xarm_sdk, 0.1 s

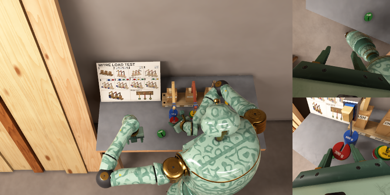R 381 5 160, 71 9 -69, 13 -99 0, 55. L 333 300 313, -6 1 -100, -39 -92 2, 66. Base. Camera -291 501 1961, 44 -21 -87, -50 -86 -5
right.set_servo_cartesian([381.1, 4.9, 160.3, 179.6, -46.0, 7.7])
right.set_gripper_position(427)
left.set_servo_cartesian([332.8, 300.1, 312.5, 178.9, 3.6, -22.9])
left.set_gripper_position(508)
base.move(0.0, 0.0, 0.0)

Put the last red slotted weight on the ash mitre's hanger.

right.set_servo_cartesian([399.6, -5.7, 159.9, 178.7, -45.7, 8.9])
right.set_gripper_position(351)
left.set_servo_cartesian([332.8, 299.8, 312.7, 179.0, 3.6, -22.9])
base.move(0.1, 0.0, 0.0)
